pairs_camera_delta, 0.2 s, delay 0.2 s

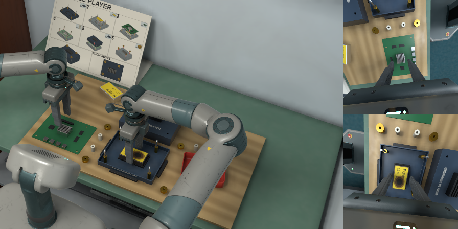R -130 131 1761, -6 69 72, 39 -65 66, 64. L -384 9 1788, -7 69 72, -38 65 -66, 50. Base. Camera 2214, 7 -69 -72

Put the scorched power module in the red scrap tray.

R: position x=-1 y=+5 z=+5 rotation rx=+0.1 ry=-0.1 rz=+0.1 | L: position x=+0 y=+0 z=+0 rotation rx=+0.1 ry=+0.0 rz=+0.1 | base forward=+0 left=+0 turn_left=+0.0
